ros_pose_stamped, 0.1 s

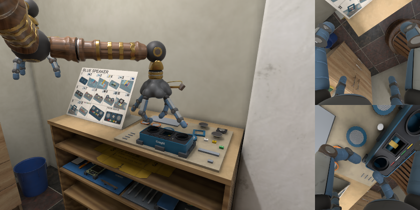R 638 -285 83, -1 -1 -100, -91 41 0, 46, tips 0 -33 163, 145 0 159, 0 32 163, -146 0 157. L 610 297 261, 0 0 -100, 0 -100 0, 195, tips 0 110 179, 110 0 179, 0 -110 179, -110 0 179. Camera -52 -509 373, 91 29 -29, 30 -95 1
right_pose: {position: {x: 0.6380, y: -0.2846, z: 0.0833}, orientation: {x: 0.544, y: -0.839, z: 0.002, w: 0.006}}
right_gripper: {position: 0.0462}
right_thumb: {thumb_x: 0.0000, thumb_y: -0.0335, thumb_z: 0.1632}
right_index: {index_x: 0.1449, index_y: -0.0001, index_z: 0.1586}
right_middle: {middle_x: 0.0000, middle_y: 0.0323, middle_z: 0.1627}
right_ring: {ring_x: -0.1460, ring_y: -0.0001, ring_z: 0.1573}
left_pose: {position: {x: 0.6098, y: 0.2966, z: 0.2615}, orientation: {x: 1.000, y: 0.000, z: -0.001, w: 0.000}}
left_gripper: {position: 0.1954}
left_thumb: {thumb_x: 0.0000, thumb_y: 0.1098, thumb_z: 0.1788}
left_index: {index_x: 0.1099, index_y: 0.0000, index_z: 0.1788}
left_middle: {middle_x: 0.0000, middle_y: -0.1098, middle_z: 0.1788}
left_ring: {ring_x: -0.1098, ring_y: 0.0000, ring_z: 0.1788}

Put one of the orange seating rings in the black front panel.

right_pose: {position: {x: 0.6642, y: -0.2811, z: 0.0737}, orientation: {x: 0.662, y: -0.749, z: 0.008, w: 0.004}}
right_gripper: {position: 0.0472}
right_thumb: {thumb_x: 0.0000, thumb_y: -0.0331, thumb_z: 0.1633}
right_index: {index_x: 0.1463, index_y: -0.0002, index_z: 0.1580}
right_middle: {middle_x: 0.0000, middle_y: 0.0325, middle_z: 0.1630}
right_ring: {ring_x: -0.1458, ring_y: -0.0002, ring_z: 0.1577}
left_pose: {position: {x: 0.6099, y: 0.2965, z: 0.2614}, orientation: {x: 1.000, y: 0.000, z: -0.001, w: 0.000}}
